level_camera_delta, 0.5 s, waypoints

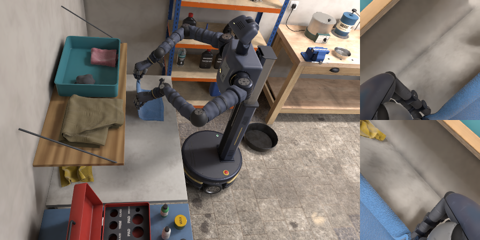R -116 1266 1517, -21 97 -12, -85 -24 -46, 0, tips 13 40 125, 18 48 125, 4 52 125, -13 47 122, -28 49 109. L -86 1268 1269, -23 97 0, 97 23 -1, 0, tips 14 -37 125, 22 -53 126, 4 -52 126, -12 -47 121, -27 -49 110. Base. Camera 2204, 10 73 68, 99 -13 0

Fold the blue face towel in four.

R487516499502500497500t504523491i501488495m500495498r500500500l500500500 L487516499500500497499t503473489i498515494m501508496r500500500l500500500 B500500500
